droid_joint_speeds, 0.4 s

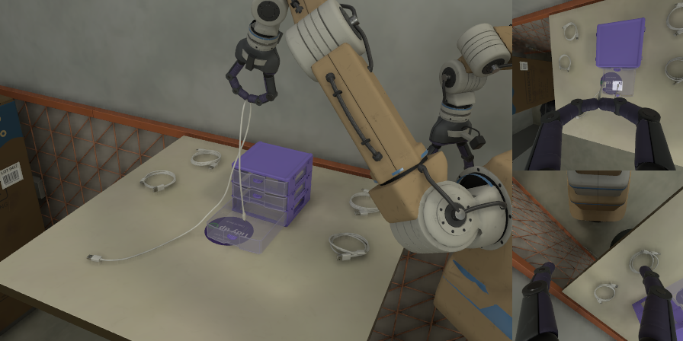R joints 125 -12 -96 79 -84 32 91, 346 9 188, 0 0 -100, 0 100 0, 126, tips 0 -74 146, 0 74 147. L joints 146 22 -139 57 -77 39 162, 540 391 345, 37 8 -93, -64 -70 -31, 0, tips 0 8 131, 0 -5 131. Torso joints 384. Camera -443 707 750, 83 -28 -49, -32 -95 1

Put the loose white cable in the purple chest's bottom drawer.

[0.00, 0.00, 0.00, 0.00, 0.00, 0.00, 0.00, 0.00, 0.000, 0.000, 0.000, 0.000, 0.000, 0.000, -0.14, 0.03, -0.04, 0.06, 0.09, 0.02, -0.29, 1.00, 0.000, 0.000, 0.000, 0.000, 0.000, 0.000, 0.000]
